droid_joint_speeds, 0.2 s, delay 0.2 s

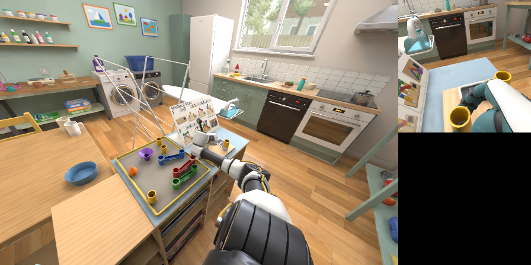R joints 2 58 82 3 -79 147, 390 -739 884, 52 -45 -73, -65 -76 1, 30, tips 16 24 124, 24 68 126, 7 69 125, -10 42 56, -22 42 51. Torso joints 301. Base. Head -57 31. Camera 74 -81 1420, 42 -72 -56, -84 -54 6

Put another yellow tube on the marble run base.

[-0.04, 0.02, 0.03, 0.02, -0.01, 0.03, 0.58, 0.001, -0.032, 0.001, 0.000, 0.035, 0.000, 0.000, 0.032, 0.001, 0.002, -0.005, 0.000, 0.000, 0.000, 0.000, 0.000, 0.000, 0.000, 0.00, 0.00, 0.00]
